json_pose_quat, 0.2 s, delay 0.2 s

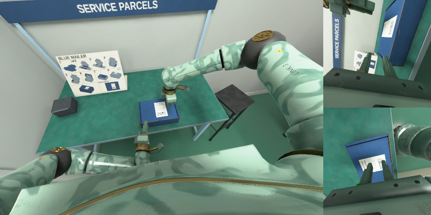R 454 -115 170, 1 0 -100, -100 0 -1, 26. L 353 31 140, 96 -17 -20, -20 3 -98, 32. Base. Head -10 57. Camera 98 -12 696, 54 -9 -84, -17 -98 0
{"right": {"position": [0.454, -0.115, 0.170], "rotation": [0.005, -0.706, 0.708, -0.006], "gripper": 0.026}, "left": {"position": [0.353, 0.031, 0.140], "rotation": [0.406, -0.497, 0.594, -0.485], "gripper": 0.032}, "base": [0.000, 0.000, 0.000], "head": [-0.174, 0.993]}

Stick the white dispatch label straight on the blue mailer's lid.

{"right": {"position": [0.465, -0.168, 0.220], "rotation": [0.002, -0.707, 0.708, -0.001], "gripper": 0.040}, "left": {"position": [0.360, 0.080, 0.155], "rotation": [0.413, -0.496, 0.595, -0.479], "gripper": 0.040}}
